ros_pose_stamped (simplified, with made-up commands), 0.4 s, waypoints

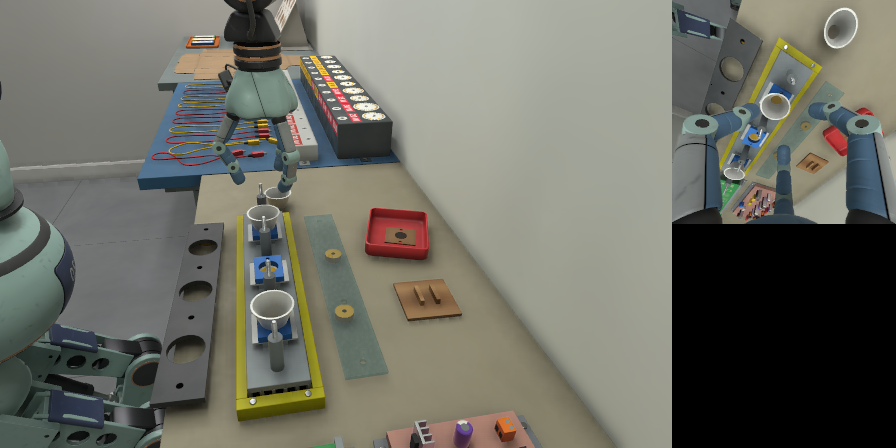R 340 -173 133, 0 -1 -100, 96 -30 1, 64, tips 0 -40 146, 35 20 147, -35 20 147. Base. Camera 142 -744 414, 41 75 -52, 88 -47 1
pose: {position: {x: 0.3400, y: -0.1731, z: 0.1333}, orientation: {x: 0.805, y: 0.593, z: -0.001, w: 0.005}}
gripper: {position: 0.0641}
thumb: {thumb_x: 0.0000, thumb_y: -0.0399, thumb_z: 0.1464}
index: {index_x: 0.0349, index_y: 0.0198, index_z: 0.1466}
middle: {middle_x: -0.0349, middle_y: 0.0198, middle_z: 0.1467}
base: {forward: 0.0000, left: 0.0000, turn_left: 0.000}

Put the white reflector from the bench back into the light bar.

pose: {position: {x: 0.3816, y: -0.0857, z: 0.1176}, orientation: {x: 0.808, y: 0.589, z: 0.003, w: 0.001}}
gripper: {position: 0.0638}
thumb: {thumb_x: 0.0000, thumb_y: -0.0383, thumb_z: 0.1464}
index: {index_x: 0.0360, index_y: 0.0199, index_z: 0.1467}
middle: {middle_x: -0.0354, middle_y: 0.0194, middle_z: 0.1467}
base: {forward: -0.0001, left: 0.0001, turn_left: 0.000}
